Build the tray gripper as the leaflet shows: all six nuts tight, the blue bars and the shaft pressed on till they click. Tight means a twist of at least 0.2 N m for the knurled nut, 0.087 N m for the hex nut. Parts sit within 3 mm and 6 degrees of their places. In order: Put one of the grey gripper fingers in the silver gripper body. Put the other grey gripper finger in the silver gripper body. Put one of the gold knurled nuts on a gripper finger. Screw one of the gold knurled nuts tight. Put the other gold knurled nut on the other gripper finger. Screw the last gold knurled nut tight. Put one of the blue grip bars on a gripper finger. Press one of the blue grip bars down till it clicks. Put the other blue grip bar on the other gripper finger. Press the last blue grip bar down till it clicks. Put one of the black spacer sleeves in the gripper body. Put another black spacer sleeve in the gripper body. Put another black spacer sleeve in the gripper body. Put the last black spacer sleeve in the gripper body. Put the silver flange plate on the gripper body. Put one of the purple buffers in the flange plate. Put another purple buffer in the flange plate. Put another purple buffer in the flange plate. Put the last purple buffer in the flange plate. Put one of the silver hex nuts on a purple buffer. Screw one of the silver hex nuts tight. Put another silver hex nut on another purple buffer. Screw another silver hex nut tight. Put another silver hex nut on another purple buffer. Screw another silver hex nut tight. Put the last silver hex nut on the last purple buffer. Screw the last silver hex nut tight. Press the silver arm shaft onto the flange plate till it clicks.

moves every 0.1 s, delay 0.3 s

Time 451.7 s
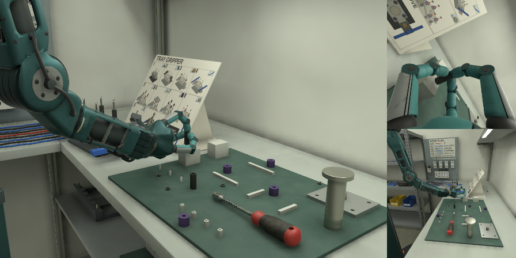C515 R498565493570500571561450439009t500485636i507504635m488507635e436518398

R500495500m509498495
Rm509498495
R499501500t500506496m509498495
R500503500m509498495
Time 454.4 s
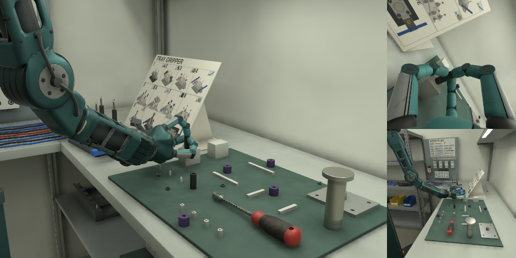C515 R498568493570500571561450439010t500484636i508505635m488507636e437518400

Rt500497500i503502500m498501500
Rt500491501i512507500m492505500
Rt500493500m493504500
Rt500496500
Ri504502501
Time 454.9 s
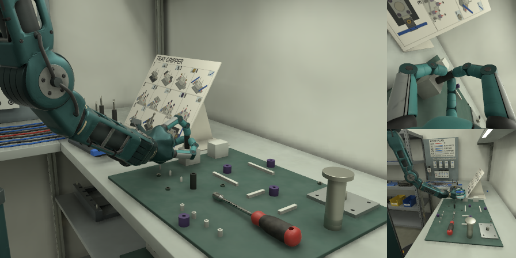C515 R498568493570500571561450439015t500482636i510506636m486508636e437518400

hold
hold
hold
hold
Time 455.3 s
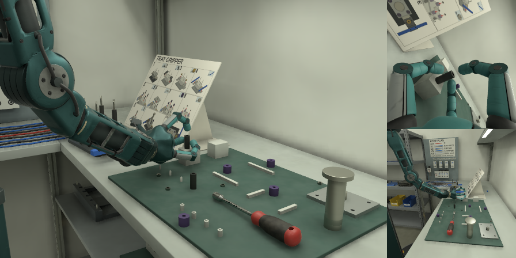C515 R498568493570500571561450439033t500475636i521512636m479512636e437518400

R500491500
R500481500
R500476500
R499478499
R496494496
R494508493
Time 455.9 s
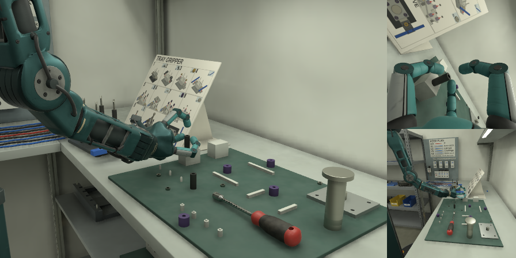C515 R498564493570500571561450439033t500475636i521512637m479512636e435518398

R492502492
R491485493
R491475492
R492474491
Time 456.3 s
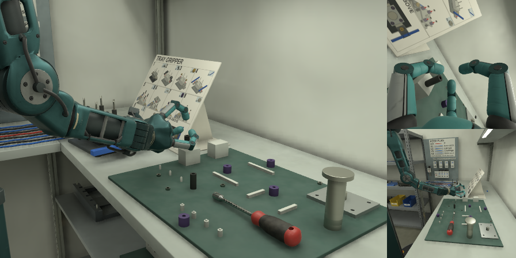C515 R497561492570500571561450439033t500475636i521512637m479512636e433519394

R495483494
hold
hold
hold
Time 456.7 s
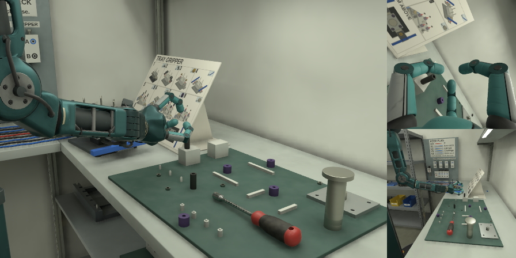C515 R493553488570500571561450439033t500475636i521512637m479512636e428519387

hold
Rt500500501m500500501
Rt500493507i506503506m494503507
Rt500479515i522513516m479512516
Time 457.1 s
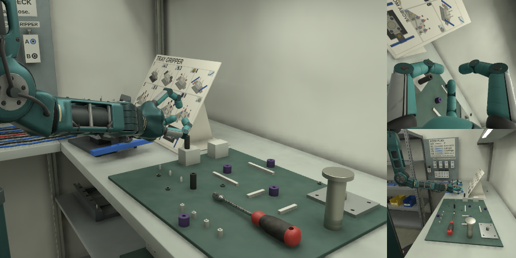C515 R493552488570500571561450439033t500475636i521512637m479512636e427519386

Rt500457517i537521517m463521517
Rt500450510i544525510m456525510
Rt500463502i530517502m470517502
Rt500480497i518511497m482511497
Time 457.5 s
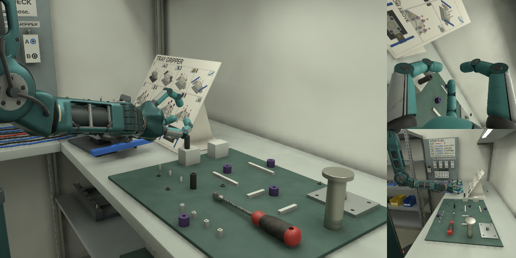C515 R493551488570500571561450439047t500468643i527516643m472516644e427519386

Rt500493498i507504498
hold
hold
hold
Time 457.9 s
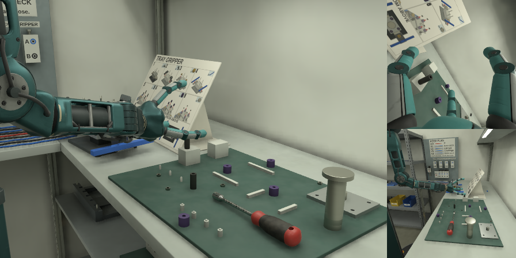C515 R493552488570500571561450439144t500419653i569540654m431540654e427519386

R501497503501500504500t500506500i498499500m503499500
R502494506502499508500t500512500i493496500m507496500
R503491510502498512500t500512500i490494500m511494500
R503491512502497515500t500509500i490494500m510494500
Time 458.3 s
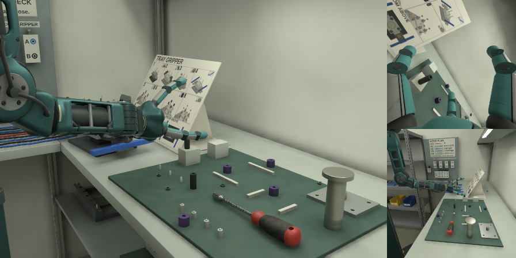C515 R493552488570500571561450439148t500416652i573542652m427542652e427519386

R504491512502497517500t500506500i490494500m510494500
R504492510500497518500t500505500i490494500m510494500
R503493508498498518500t500505500i490494500m510494500
R502494506497499518500t500505500i490494500m510494500
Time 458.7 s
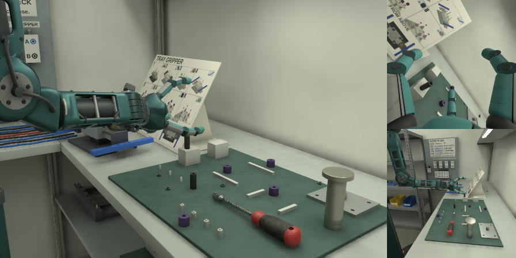C515 R494549492568509573570462439128t500429653i563536653m438536653e428519388

R503495503496500518500t500507500i490494500m510494500
R504496500495500517500t500508500i490494500m510494500
R504497498493501517500t500509500i490494500m510494500
R504498495492502516500t500509500i490494500m510494500
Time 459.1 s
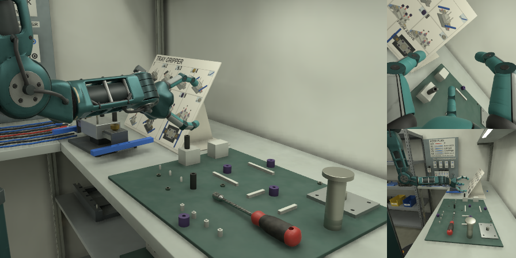C515 R495546495561526574579480442106t500435653i551530653m449529653e431519392

R504499492491504516500t500508500i490494500m510494500
R504500491491505515500t500508500i489494500m511494500
R504502491491506515500t500511500i489494500m511494500
R504505493491506514500t500512500i489494500m511494500
